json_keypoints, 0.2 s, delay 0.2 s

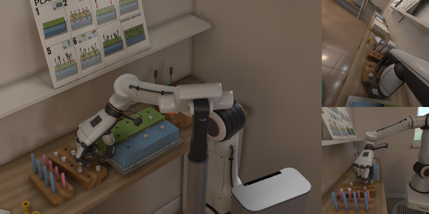R 429 274 59, -1 3 -100, -2 100 3, 9, tips 24 45 155, 25 89 157, 9 62 105, -14 57 94, -30 56 85. Base. Camera -924 670 1292, 74 -35 -58, -43 -90 0
{"arm": {"points": [430.3, 270.3, 178.7, 429.2, 259.8, 58.3, 428.8, 288.6, 59.2], "thumb": [24.1, 45.2, 155.0], "index": [24.8, 88.9, 156.7], "middle": [9.0, 61.7, 105.0], "ring": [-13.9, 57.0, 93.8], "little": [-29.8, 55.6, 84.7]}, "base": [0.0, 0.0, 0.000]}

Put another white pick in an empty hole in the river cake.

{"arm": {"points": [429.4, 271.0, 176.9, 428.7, 261.5, 56.4, 428.3, 290.5, 57.6], "thumb": [24.2, 45.2, 155.0], "index": [24.8, 88.7, 156.7], "middle": [8.7, 62.3, 105.0], "little": [-30.1, 55.7, 84.0]}, "base": [0.1, -0.1, 0.000]}
